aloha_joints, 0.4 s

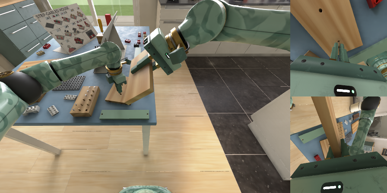R joints 117 36 -94 110 -73 50 53, 469 24 268, 0 77 -64, 1 64 77, 15. L joints 91 23 -83 74 114 -110 33, 596 139 53, -1 3 -100, -79 -61 -1, 6. Torso joints 233. Base. Head 0 50. Camera 190 0 482, 64 0 -77, 0 -100 0
[1.582, 0.400, -1.448, 1.286, 1.989, -1.924, 0.582, 0.05, 2.034, 0.636, -1.633, 1.923, -1.266, 0.881, 0.919, 0.13, 0.233, 0.000, 0.000, 0.000, -0.001, 0.874]

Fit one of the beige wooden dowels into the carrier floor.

[1.570, 0.385, -1.454, 1.261, 1.979, -1.921, 0.572, 0.00, 2.035, 0.636, -1.633, 1.923, -1.265, 0.882, 0.919, 0.00, 0.233, 0.000, 0.000, 0.000, -0.002, 0.874]
